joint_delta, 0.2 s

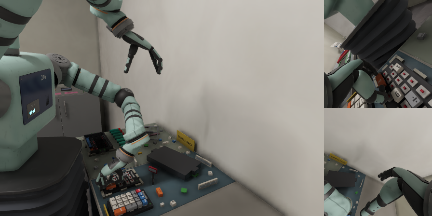R joints 136 47 -88 111 -114 96 -116, 405 4 1225, 0 0 -100, 100 0 0, 81, tips 13 -10 103, 18 89 104, 3 90 105. L joints 67 23 -81 92 125 -85 -58, 290 -23 822, 1 1 -100, 92 39 1, 18, tips 14 -18 91, 14 -59 92, 5 -38 54. Torso joints 274. Base. Camera 390 -612 1297, 12 95 -30, 99 -12 2

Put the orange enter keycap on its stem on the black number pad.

L505495496493506495506499m500501501 B500500500
